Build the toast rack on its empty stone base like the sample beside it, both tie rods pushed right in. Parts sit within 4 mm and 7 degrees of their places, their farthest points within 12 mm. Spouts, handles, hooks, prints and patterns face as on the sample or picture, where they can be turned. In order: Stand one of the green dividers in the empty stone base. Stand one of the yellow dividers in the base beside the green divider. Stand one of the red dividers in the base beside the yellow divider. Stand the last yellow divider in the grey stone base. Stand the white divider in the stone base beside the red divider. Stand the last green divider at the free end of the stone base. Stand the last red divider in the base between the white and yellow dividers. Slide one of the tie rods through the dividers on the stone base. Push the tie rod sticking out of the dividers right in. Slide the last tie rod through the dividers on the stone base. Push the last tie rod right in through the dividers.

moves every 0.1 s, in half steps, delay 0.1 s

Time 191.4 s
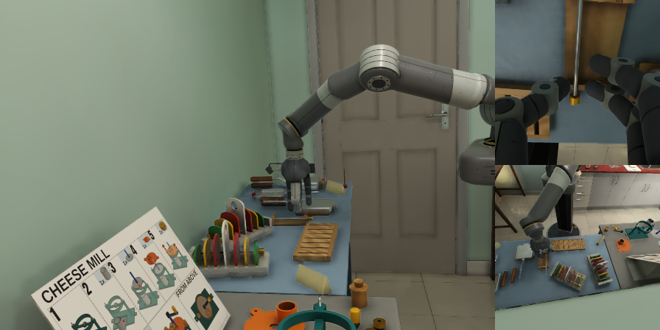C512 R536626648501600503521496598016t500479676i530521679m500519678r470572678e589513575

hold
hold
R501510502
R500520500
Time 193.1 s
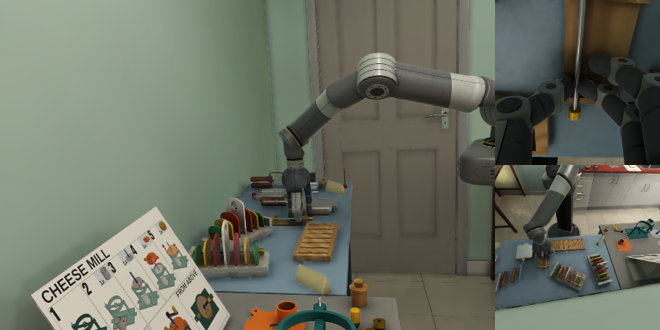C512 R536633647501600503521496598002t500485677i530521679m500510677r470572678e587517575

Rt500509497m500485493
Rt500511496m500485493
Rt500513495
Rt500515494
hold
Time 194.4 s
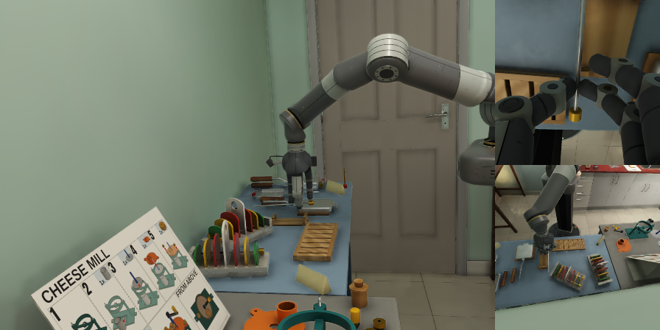C512 R537614636500600505519495598000t500487676i530521679m500510677r470573678e594503563

R505464400504496499500
R507474399504496499500
R507480396504496499500
R507488396504496499500
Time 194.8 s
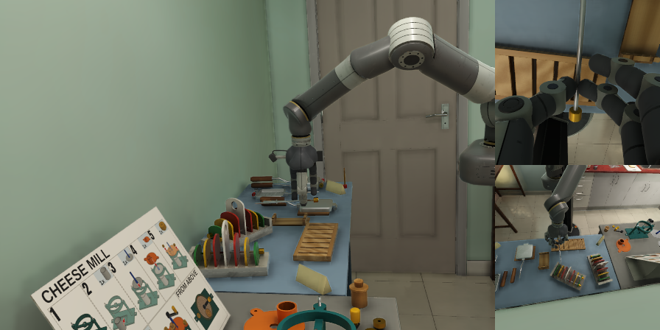C512 R538608613499600509516491598000t500487676i530521679m500510677r470573678e604497546

R506492395504496499500e544498422
R506498395504496499500
R507504396506496501500
R506508397506496501500
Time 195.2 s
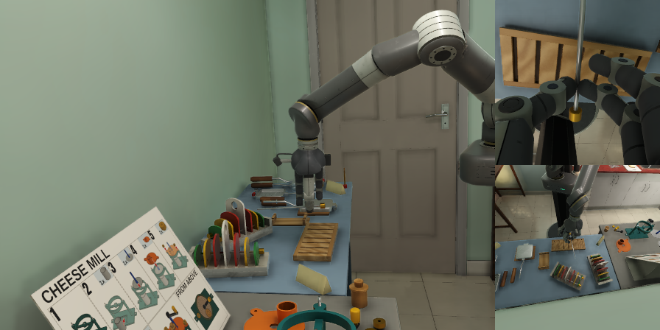C512 R540608590498599513514487598000t500487676i530521679m500510677r470573678e614497529

R507512396504496499500
R506518397504496499500
R507524399504496499500
R507532403503496501500
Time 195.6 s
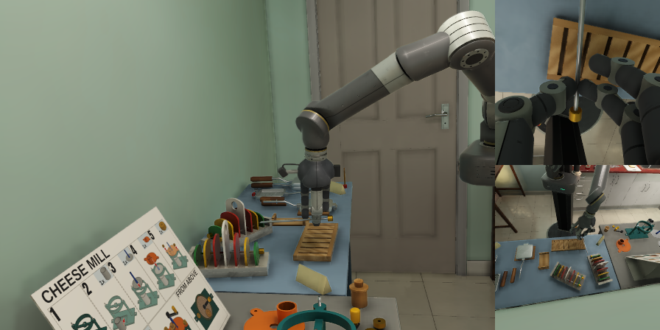C512 R542612568498598517511483598000t500487676i530521679m500510677r470573678e624501517

R506540412503496501500e530542448
R504548430503498501500e521546457
R503550447503498501500e510540472
R503544472e502528484
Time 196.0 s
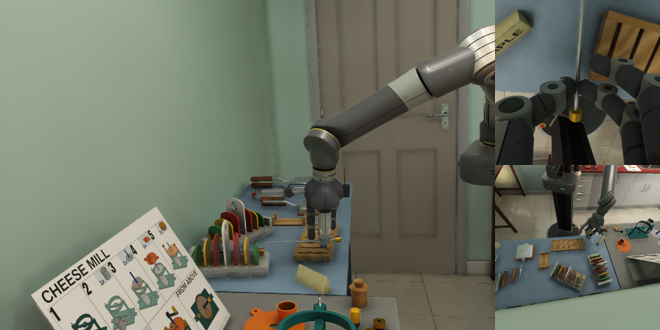C512 R543622551497598520509480598000t500487676i530521679m500510677r470573678e628510508

R501534490
R499526498
R498520501
R494510502
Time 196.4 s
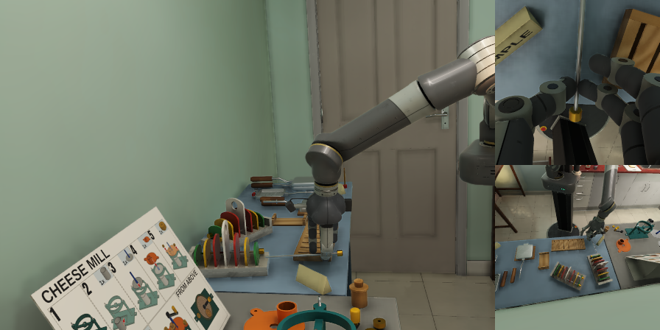C512 R543628550497598520508481598000t500487676i530521679m500510677r470573678e627514507

R491502501
R491498501
R491498501
hold
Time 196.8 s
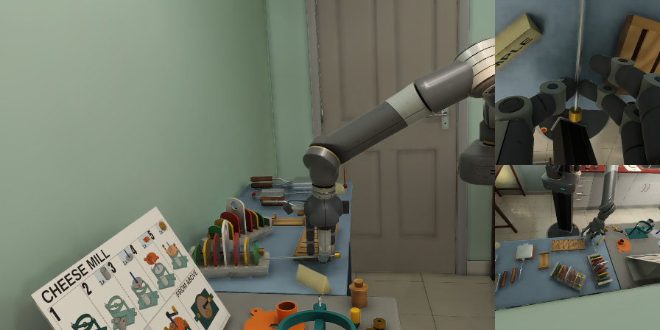C512 R541628550497598520509481598000t500487676i530521679m500510677r470573678e626514507

hold
hold
R498498501
R494498502
R491498501
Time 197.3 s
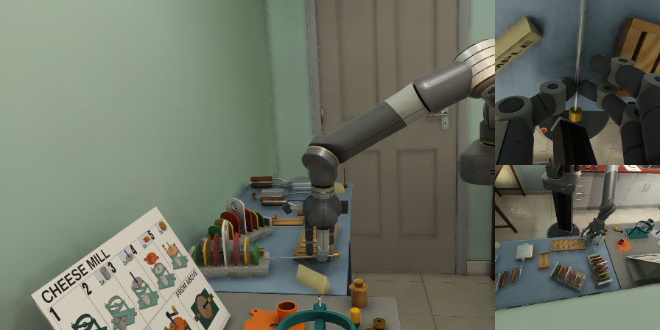C512 R540628550497598520508481598000t500487676i530521679m500510677r470573678e625515508

R489500502
R487500502
R484500501
R484498501
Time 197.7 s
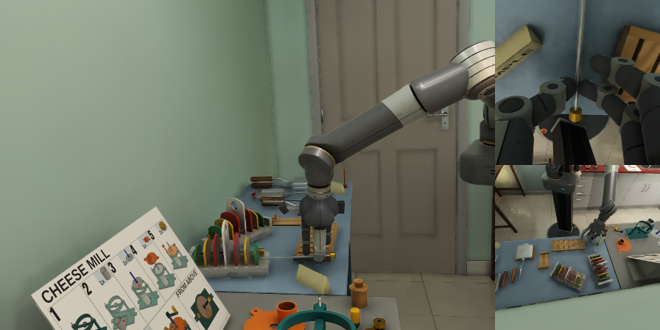C512 R537628551497598520508481598000t500487676i530521679m500510677r470573678e623516509

R485498503
hold
R497500502499500503500
hold
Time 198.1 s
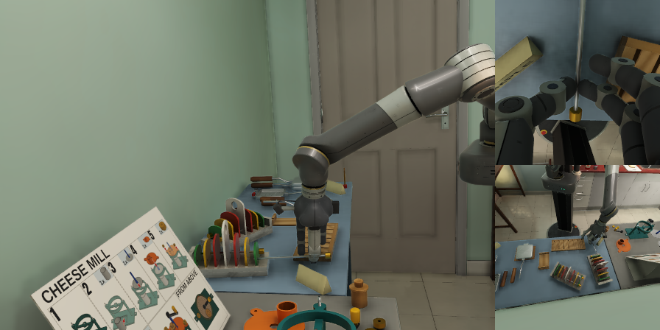C512 R535628551497598520509481598000t500487676i530521679m500510677r470573678e621517510

hold
R488498501
R475498502
R465500505
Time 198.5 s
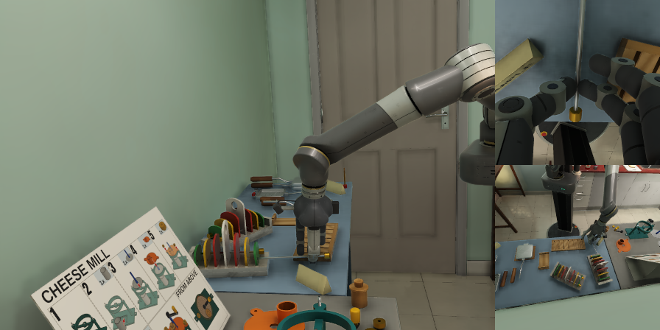C512 R533628551496598519509481598000t500487676i530521679m500510677r470573678e620518511

R463500506
R463500506
R462498504500500500500
R460498505
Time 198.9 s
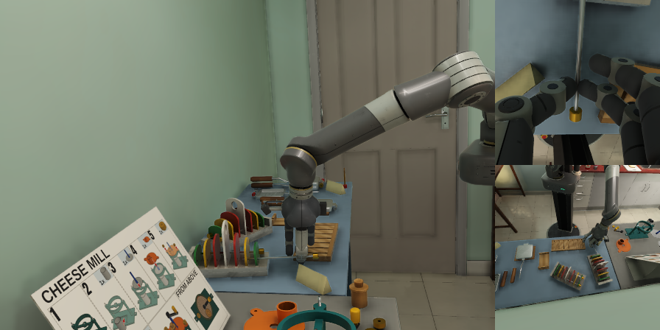C512 R525628552496598520509481598000t500487676i530521679m500510677r470573678e614521515

R460500505
R462500504
R462498504
R463500506
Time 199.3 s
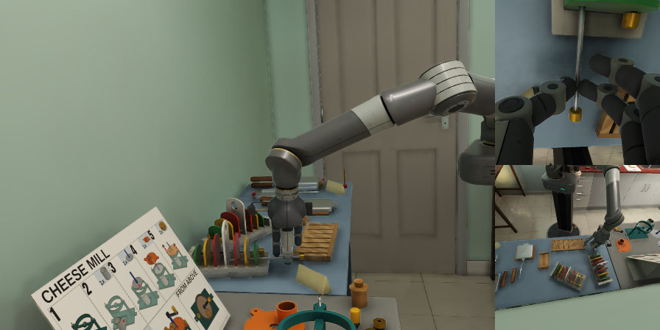C512 R516628553497598520509481598000t500487676i530521679m500510677r470573678e608526520

R463500506
R471500503
R481500503
R489498502
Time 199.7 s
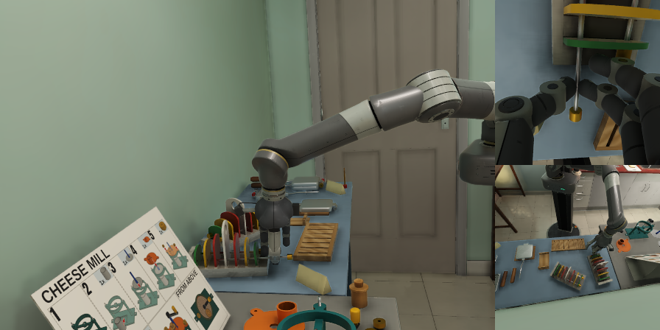C512 R509628553497598520509481598000t500487676i530521679m500510677r470573678e603529524

hold
hold
hold
Rt500490500m500508500r500490501
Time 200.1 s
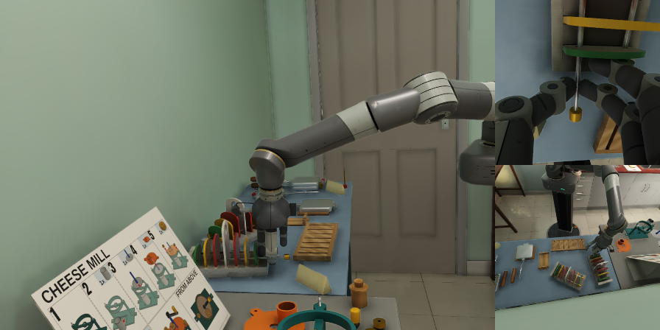C512 R508628554496598519509481598000t500487676i530521679m500510677r470573678e603529525

Rt500487499m500507499r500483502
Rt500489498m500507499r500483502
Rt500492499m500507500r500483500
Rt500499500m500503501r500483499
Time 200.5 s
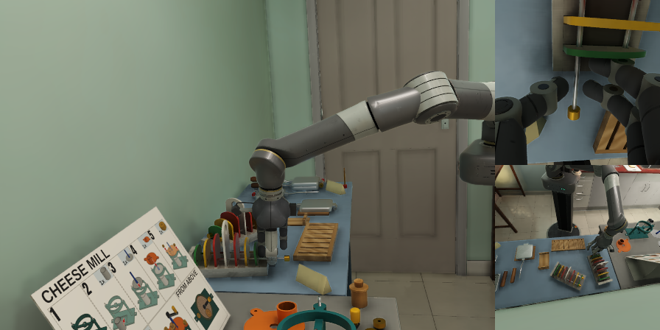C512 R508628554496598519509481598018t500476675i530521679m500518676r470554680e603529525

Rt500503501m500501502r500483499
Rr500485499
Rr500487500
Rr500488499
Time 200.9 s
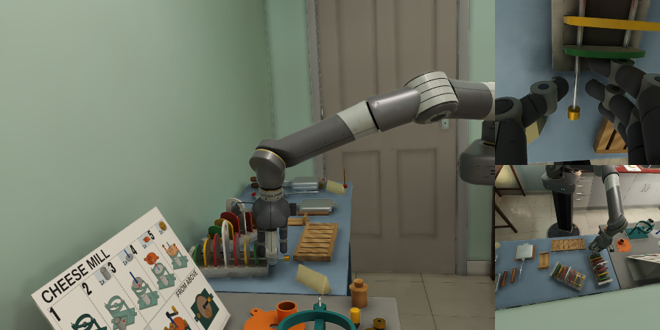C512 R508628554496598519509481598017t500478676i530521679m500519678r470535679e603529525

hold
hold
hold
R504488499494500499500
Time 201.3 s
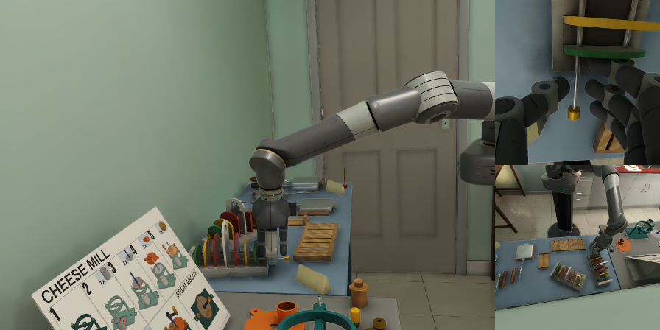C512 R508628554496598519509481598017t500479676i530521679m500519678r470527678e603529525

R510474501486500500500e503470505
R522464500477500501500e510446508
R538464496471500500500
R558476490467500501500
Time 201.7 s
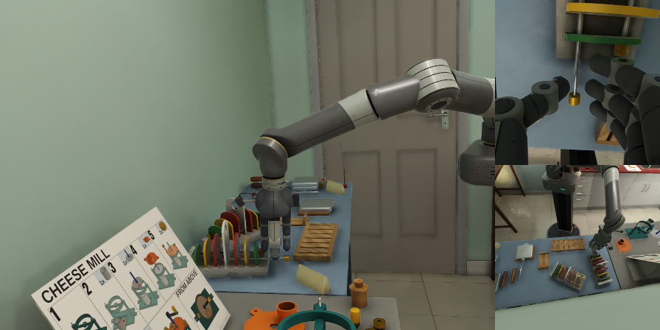C512 R511623553496600507509493599016t500479676i530521679m500519678r470527678e604522526

R574490484464500500500
R581496481464500500500
R576498485466500499500
R558510490467500498500
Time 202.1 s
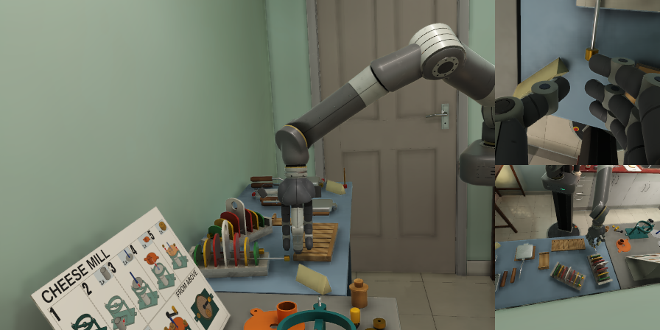C512 R529620549495597477508523597016t500479676i530521679m500519678r470527678e610500532

R534522494467500498500
R506528498474500498500e467512541
R483526504483500500500
R472516505490500499500
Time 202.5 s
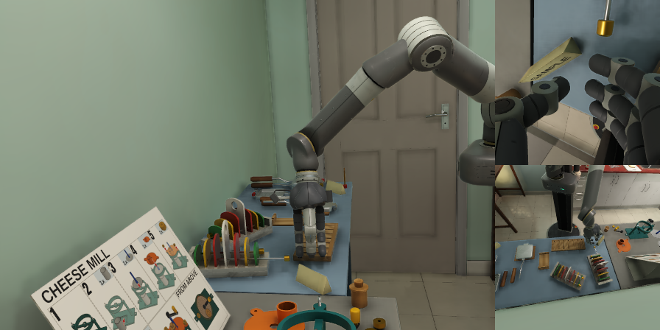C512 R532625548496591459509541591016t500479676i530521679m500519678r470527678e604501541

R467504505
R463498506
R458498506i500500499
R456500506
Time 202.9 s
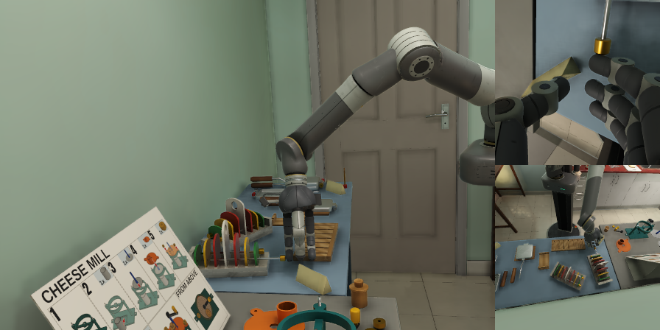C512 R524626548496591458509542590016t500479676i530521678m500519678r470527678e600506544

R457498507
R458498506
R460498505
R469502504
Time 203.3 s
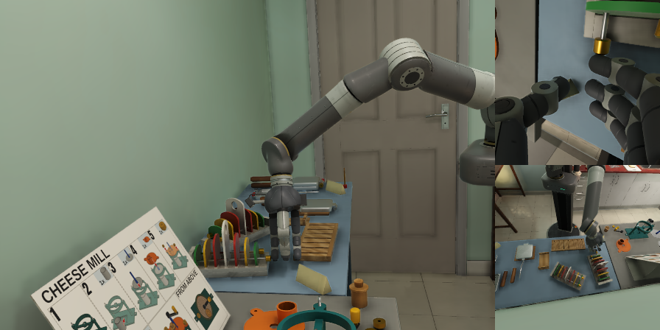C512 R515626550497591458509542590016t500479676i530521678m500519678r470527678e596512548

R477500501
R484500501
R487498502i500500501
R491498501
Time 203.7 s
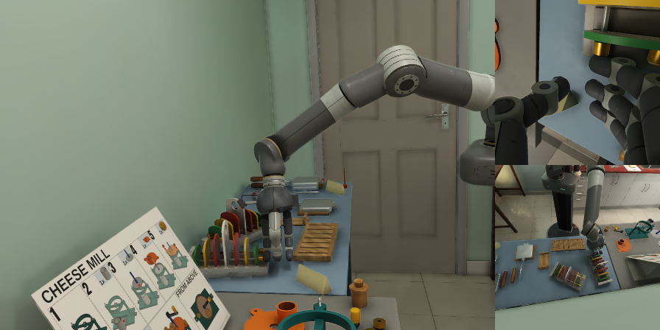C512 R511626550496591458509542590016t500479676i530521678m500519678r470527678e594514550

Ri500499501
R498500501
Ri500499500
hold
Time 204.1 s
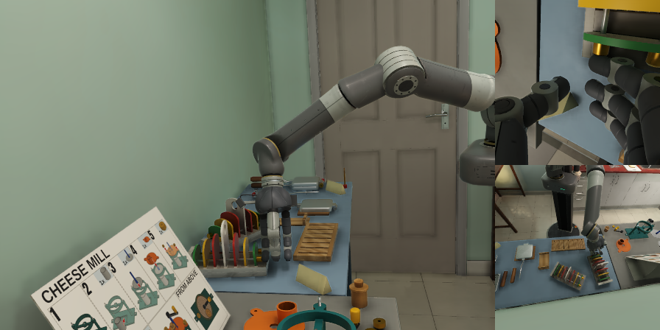C512 R510626550496591458509542590016t500479676i530520679m500519678r470527678e594514550

R507496500t500490500i500509499m500510500r500502500
R521490498501500502500t500482500i500516499m500518500r500510500e514482481
R527470497504502507500t500475500i500525499m500525500r500518500
R521438495513504515500
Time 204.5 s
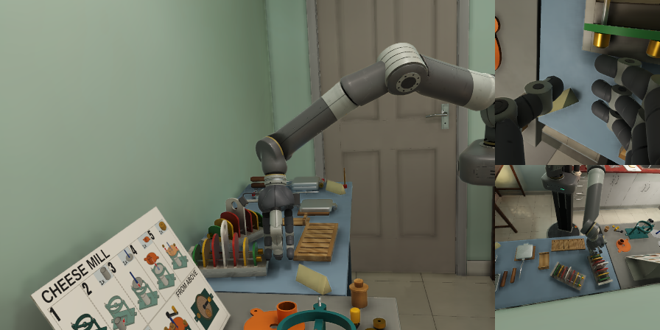C512 R513623550494591459509541591047t500464676i530535678m500535678r470536678e597510546

R514420495520506523500i500511500
R511420495522506526500
R509428496522506526500e578440440
R509438496525508526500e578452440
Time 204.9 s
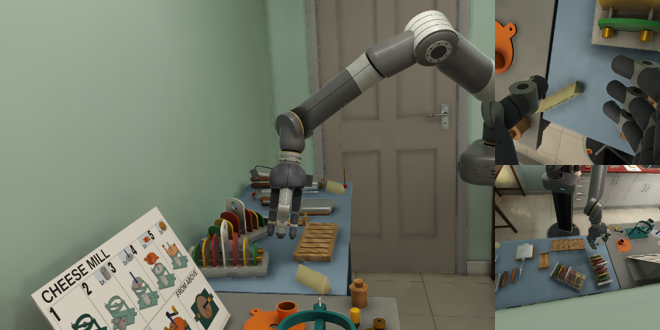C512 R515608549477593472506531595068t500453676i530545678m500545678r470545678e609496538

R511446495525508526500e578460445
R511448495523508528500e579468449
R509450496523506528500e577474453
R509450496523506528500e574480455
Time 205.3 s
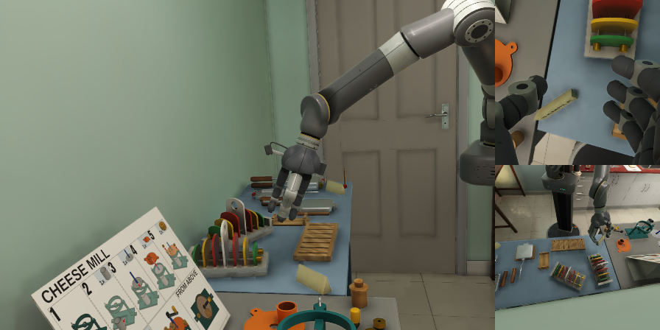C512 R517594549454588492507513599069t500453676i530545678m500545678r470545678e630485524

R509456496521506524500
R509464496518506519500
R506474498512506514500
R503484498508504509500
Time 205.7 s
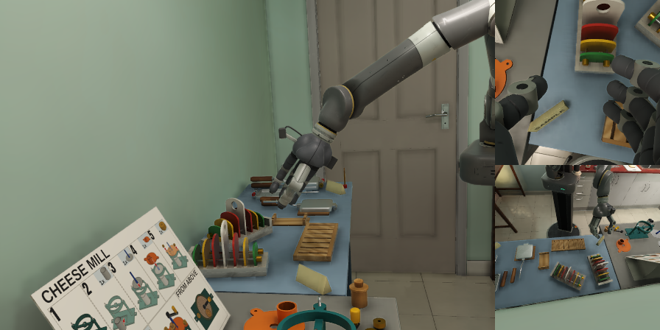C512 R519585549441580505510502599069t500453676i530545678m500545678r470545678e642483517

R500490500506500506500
R500496500502500503500
hold
hold
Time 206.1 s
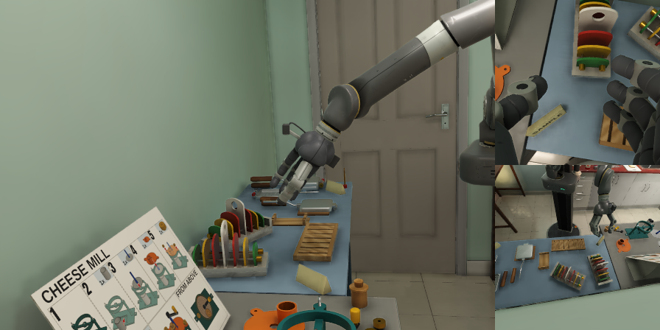C512 R519584549439579507511500599069t500453676i530545678m500545678r470545678e644483516

hold
hold
hold
hold
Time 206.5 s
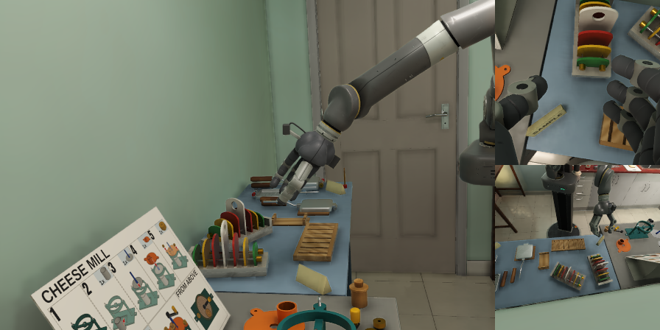C512 R519584548439579507511500599069t500453676i530545678m500545678r470545678e644483516

hold
hold
hold
hold
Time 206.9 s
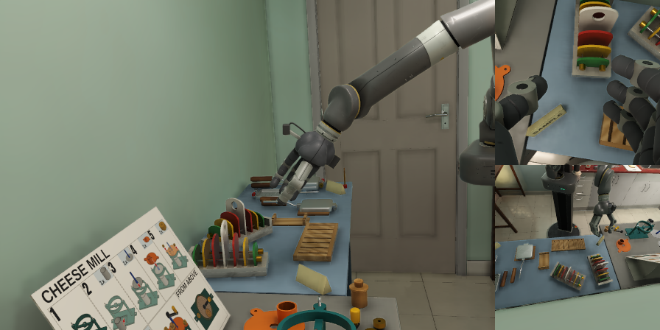C512 R519584548439579507511500599069t500453676i530545678m500545678r470545678e644483516

done
